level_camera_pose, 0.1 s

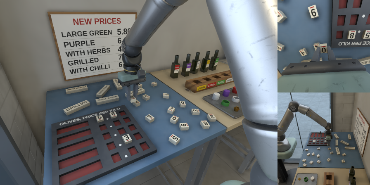R -22 353 569, 0 100 1, -87 0 -50, 23. Base. Camera 413, 1 50 86, 100 -2 0
R494588392500600501413500450023 B500500500

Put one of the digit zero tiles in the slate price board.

R488588382500600500412500453013
